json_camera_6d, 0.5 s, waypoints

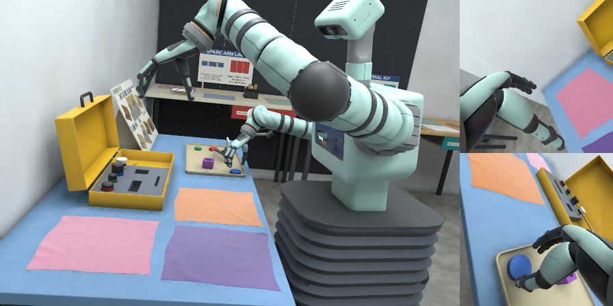R 25 40 1474, -10 96 27, -78 9 -62, 52, tips 12 6 105, 18 71 106, 3 72 106. L -130 -121 791, -10 96 28, 98 5 19, 81, tips 13 10 103, 18 -89 104, 3 -90 105. Base. Camera 488, 11 -96 -28
{"right": {"position": [0.025, 0.040, 1.474], "rotation": [0.618, 0.277, -0.736, -0.780, 0.095, -0.619], "gripper": 0.052, "thumb": [0.012, 0.006, 0.105], "index": [0.018, 0.071, 0.106], "middle": [0.003, 0.072, 0.106]}, "left": {"position": [-0.130, -0.121, 0.791], "rotation": [-0.170, -0.290, 0.942, 0.980, 0.051, 0.193], "gripper": 0.081, "thumb": [0.013, 0.010, 0.103], "index": [0.018, -0.089, 0.104], "middle": [0.003, -0.090, 0.105]}, "base": [0.000, 0.000, 0.000]}

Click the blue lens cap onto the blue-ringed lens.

{"right": {"position": [0.021, 0.068, 1.482], "rotation": [0.625, 0.281, -0.729, -0.774, 0.096, -0.627], "gripper": 0.053, "thumb": [0.012, 0.006, 0.105], "index": [0.017, 0.071, 0.105], "middle": [0.003, 0.072, 0.106]}, "left": {"position": [-0.130, -0.121, 0.791], "rotation": [-0.170, -0.290, 0.942, 0.980, 0.052, 0.193], "gripper": 0.081, "thumb": [0.013, 0.010, 0.103], "index": [0.018, -0.089, 0.104], "middle": [0.003, -0.090, 0.105]}, "base": [0.000, 0.000, 0.000]}
